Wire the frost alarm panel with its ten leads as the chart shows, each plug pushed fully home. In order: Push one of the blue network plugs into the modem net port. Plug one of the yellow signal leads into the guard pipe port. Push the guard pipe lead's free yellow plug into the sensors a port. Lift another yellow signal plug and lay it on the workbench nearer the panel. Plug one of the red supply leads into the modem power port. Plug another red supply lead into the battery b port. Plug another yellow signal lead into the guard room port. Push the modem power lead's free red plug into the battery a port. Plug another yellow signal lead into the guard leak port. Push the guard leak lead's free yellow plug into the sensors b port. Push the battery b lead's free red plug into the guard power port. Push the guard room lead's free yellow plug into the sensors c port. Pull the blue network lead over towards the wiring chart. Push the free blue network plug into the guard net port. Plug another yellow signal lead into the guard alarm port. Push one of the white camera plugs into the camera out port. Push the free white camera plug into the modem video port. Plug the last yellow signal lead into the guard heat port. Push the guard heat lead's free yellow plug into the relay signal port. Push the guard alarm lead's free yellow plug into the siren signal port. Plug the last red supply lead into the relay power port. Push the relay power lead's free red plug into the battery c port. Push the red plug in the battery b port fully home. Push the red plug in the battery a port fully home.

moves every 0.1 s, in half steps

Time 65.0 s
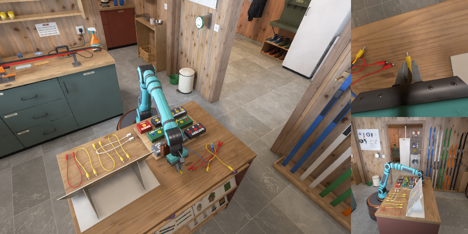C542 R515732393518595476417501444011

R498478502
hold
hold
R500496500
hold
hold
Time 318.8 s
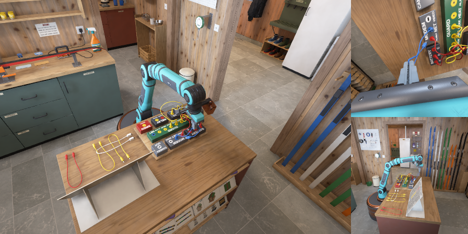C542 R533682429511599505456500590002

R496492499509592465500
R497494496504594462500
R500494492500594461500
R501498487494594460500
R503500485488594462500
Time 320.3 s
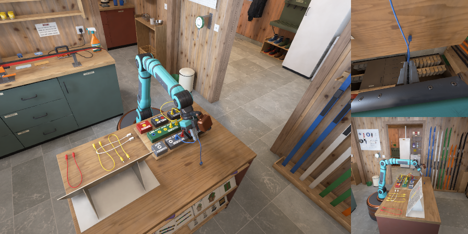C542 R536693417535585460576499565002

R501522487
R500514492503500504500
R499508496
hold
hold
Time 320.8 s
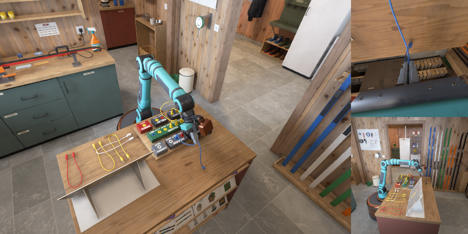C542 R536697415533586462576500565002

hold
R496500499502496502500
R491504496502492502500
R484514491505484503500
R477522487505476505500
R469532480508466509500
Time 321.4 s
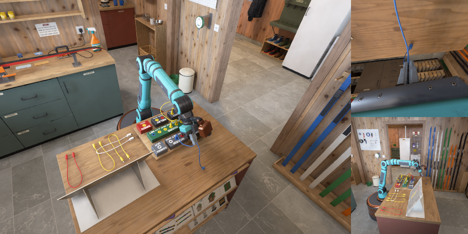C542 R534699414534588466571500570002

R462540475511460512500
R455548473511456514500
R452550475511454514500
R450554478509456514500
R451556480509458514500
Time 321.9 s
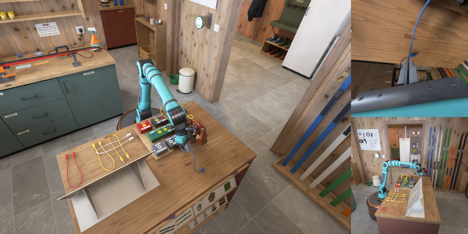C542 R526709408533593482547500588002

R449558482507462515500
R448558484505464515500
R448558486505466515500
R448560488503468516500
R453558490503470514500
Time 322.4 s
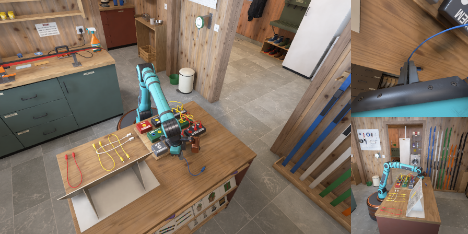C542 R516721405526596494523500597002

R454556493503474514500
R459554498502478512500
R462552504502482512500
R467548509500486510500
R470544512500490508500
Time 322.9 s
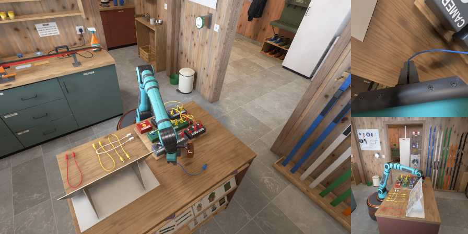C542 R508733404519598499507499600002

R476538511500492508500
R480532510499494506500
R486524509
R489516506500496502522
R493506506500498502500
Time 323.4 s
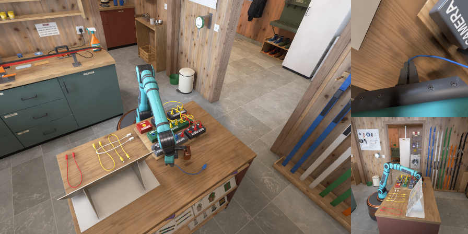C542 R504739406515599500503500600002

hold
hold
hold
hold
hold
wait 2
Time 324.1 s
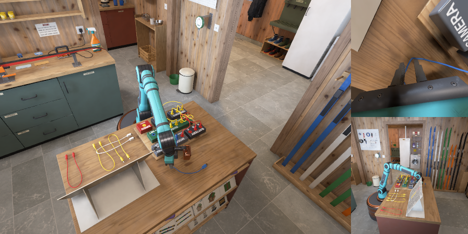C542 R503740406514599500503500600024

hold
hold
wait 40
R503484504
R506468507
R513438512
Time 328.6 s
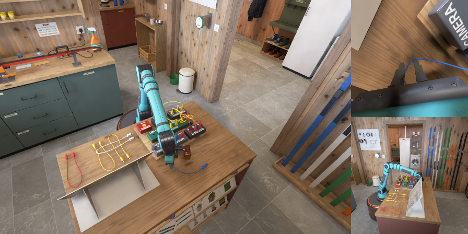C542 R504739406514599500503500600024

R520414516
R524396517
R526392519
R522408516
R515432513
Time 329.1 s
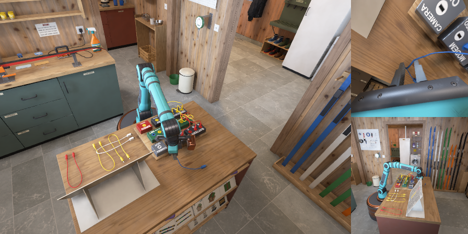C542 R508720409514599500503500600024

R508460509
hold
hold
hold
hold
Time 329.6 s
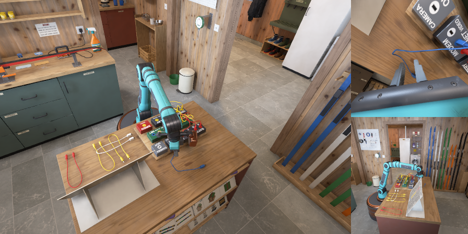C542 R510715410514599500503500600024

hold
hold
hold
R500496502
hold
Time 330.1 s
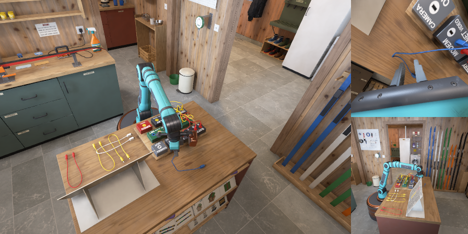C542 R510715410514599500503500600024

hold
R498492502500500500506
R500486500
R504484499500504500500
R510484498500512500500
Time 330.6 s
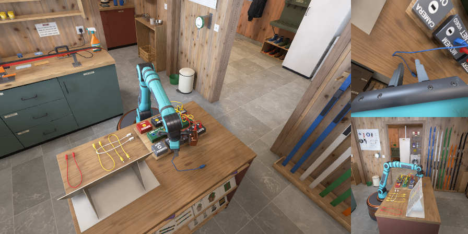C542 R510713410514599500504500600030

R522494497500524502500
R532506495498538502500
R543522493499558504500
R547532492501574506500
R547532492504588507500
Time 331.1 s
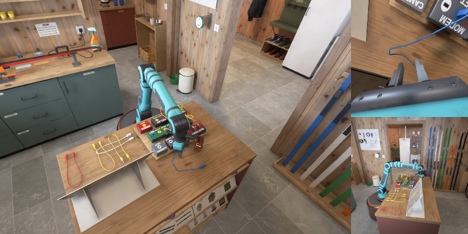C542 R517716409511599496532500595030

R544528495506594509500
R538518498506598509500
R535512501506600509500
R533508501508602507500
R533508501509602506500
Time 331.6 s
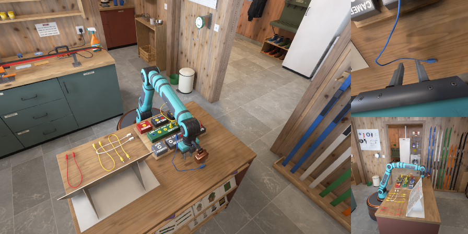C542 R526721408502600497589500546030

R533508501511602504500
R533508501513602501500
R535508503516600501500
R539506502520598498500
R544508503527596492500
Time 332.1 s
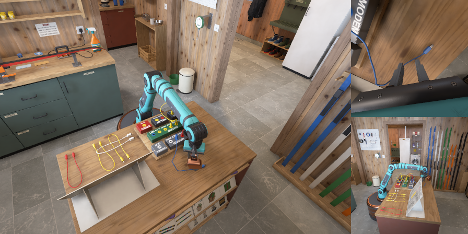C542 R534723408502600508597500476030

R547508502530596488500
R549506500535592480500
R551506499535590474500
R548510496532582469500
R544514495528574470500
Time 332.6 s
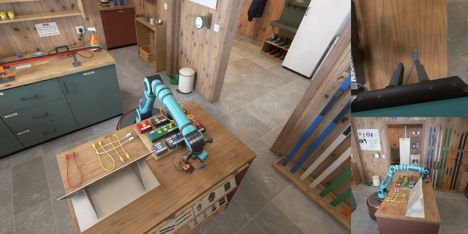C542 R544725408527594522564499423030

R536516495521560473500
R528518496514546479500
R516518497507528484500
R508514498502516491500
R502510500
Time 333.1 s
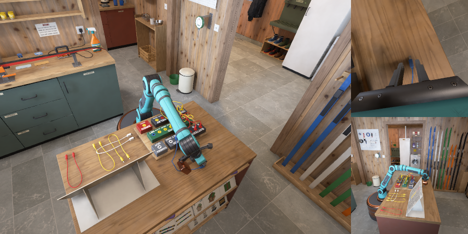C542 R549729407544588520542500409030

R500504502
hold
hold
R498498500
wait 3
R498506502
R498516502
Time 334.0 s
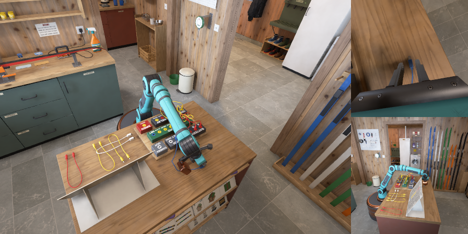C542 R549730407544588520541500409030

R498532502
R496544503
R496548503
R496544501500500498500
R498536500
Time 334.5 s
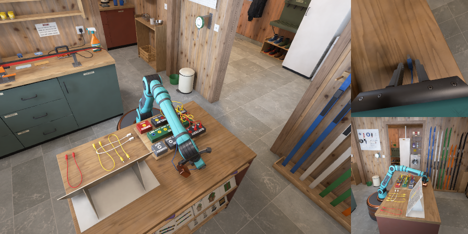C542 R549739407544588520541500409030

R498524500
R498514502
R498506502
hold
hold
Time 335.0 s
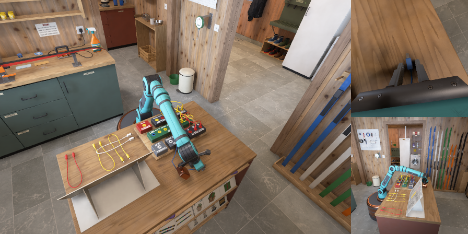C542 R549743407545587520541500409030

R498498502500500500470
hold
hold
hold
R498490500
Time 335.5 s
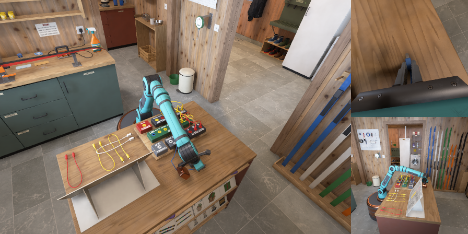C542 R549743407545587520541500409012

R498482500
R498464500
R498446502
R498440502
R498446502
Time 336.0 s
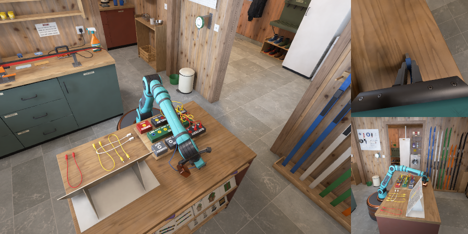C542 R549737407544587520541500409012

R498462500
R498478500
hold
hold
hold
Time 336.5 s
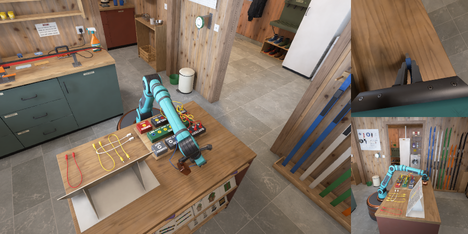C542 R549731407545587520541500409012

hold
hold
hold
R496490503
R493484506498496502500
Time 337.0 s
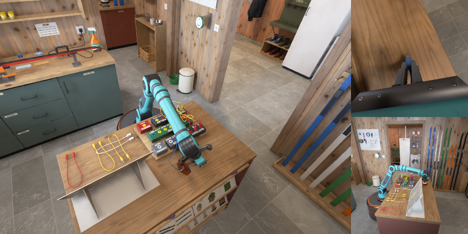C542 R549731407545587520541500409012

R482468512496490509500
R471456518492480518500
R455436528483468528500
R438422538477456538500
R422410545466444544500
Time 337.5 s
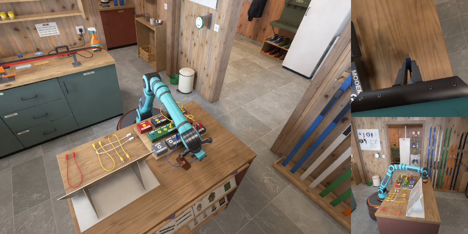C542 R544724410533592519552499415012

R410404550459434547500
R405408553454426544500
R401416554451422539500
R401434554453418530500
R401450554456414522500
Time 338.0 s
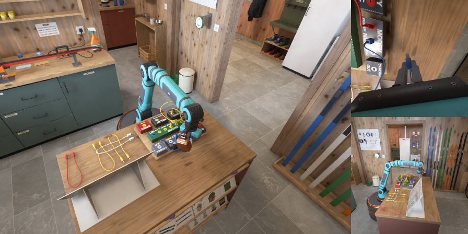C542 R526707419500600497586499449012

R401470556462408512500
R402486558467404507500
R403496561470402502500
R405500563473404498500
R407500565474404493500
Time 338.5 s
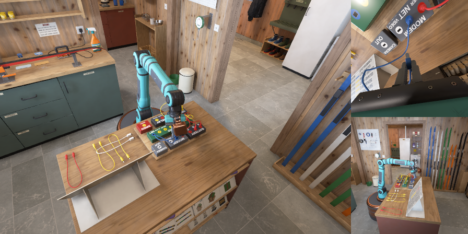C542 R505703432506595470598500519012

R409500564475406489500
R413500563479408486500
R416500565481410486500
R418500564482408483500
R420500568484408481500
